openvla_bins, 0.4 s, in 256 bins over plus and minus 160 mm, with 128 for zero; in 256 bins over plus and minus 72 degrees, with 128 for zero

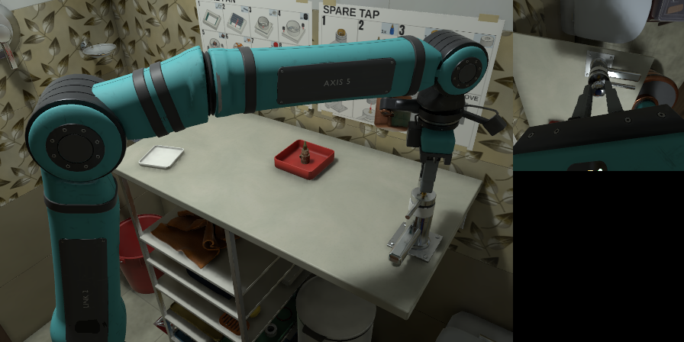R 311 18 776, 7 82 57, -27 56 -78, 23. Camera 629, -7 -82 -56

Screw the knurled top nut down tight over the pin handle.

128 128 128 128 126 127 0
